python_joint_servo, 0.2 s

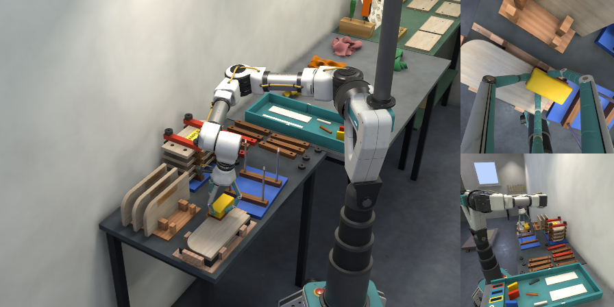R joints 86 28 -93 100 -106 89 21, 496 -37 78, 13 -10 -99, -61 -79 0, 44, tips 0 -22 197, 28 15 198, -26 17 197. Torso joints 362. Base. Camera 608 1574 1437, -8 -82 -57, -100 10 0
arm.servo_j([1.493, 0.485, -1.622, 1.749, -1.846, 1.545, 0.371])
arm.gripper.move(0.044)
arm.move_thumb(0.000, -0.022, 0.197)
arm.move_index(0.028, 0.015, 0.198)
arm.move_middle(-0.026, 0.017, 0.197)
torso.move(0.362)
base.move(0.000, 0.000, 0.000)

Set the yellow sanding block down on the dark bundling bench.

arm.servo_j([1.499, 0.503, -1.624, 1.760, -1.848, 1.547, 0.364])
arm.gripper.move(0.029)
arm.move_thumb(0.000, -0.001, 0.191)
arm.move_index(-0.033, -0.002, 0.169)
arm.move_middle(0.030, -0.004, 0.171)
